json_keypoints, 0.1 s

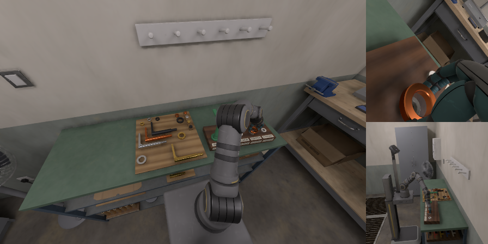R 382 -435 77, 0 0 -100, 7 -100 0, 49, tips 12 8 104, 18 70 105, 3 69 105. Base. Camera 16 137 689, 65 -18 -73, -26 -97 0
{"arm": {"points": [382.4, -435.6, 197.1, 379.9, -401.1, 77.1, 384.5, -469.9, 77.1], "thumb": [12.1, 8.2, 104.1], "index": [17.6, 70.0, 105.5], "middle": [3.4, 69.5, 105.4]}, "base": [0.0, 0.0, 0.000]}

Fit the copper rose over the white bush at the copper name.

{"arm": {"points": [381.8, -434.8, 187.8, 380.3, -408.5, 67.6, 384.0, -462.8, 68.0], "thumb": [13.0, 29.2, 100.7], "index": [17.0, 57.3, 104.3], "middle": [3.3, 60.8, 104.4]}, "base": [0.0, -0.1, 0.000]}
